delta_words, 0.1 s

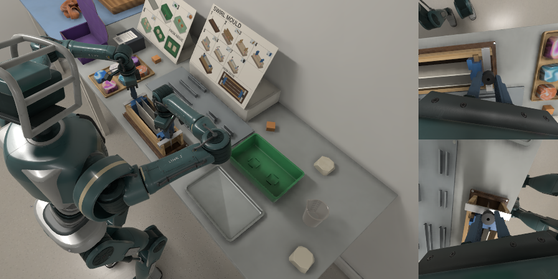R -154 965 760, 0 100 0, -39 0 -92, 27. L -329 964 980, 0 100 0, -34 0 94, 27. Base. Camera 1087, 0 80 60, 100 -1 0

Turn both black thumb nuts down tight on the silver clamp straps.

R up 1 open 10 L up 1 near 1 open 15 B500500500
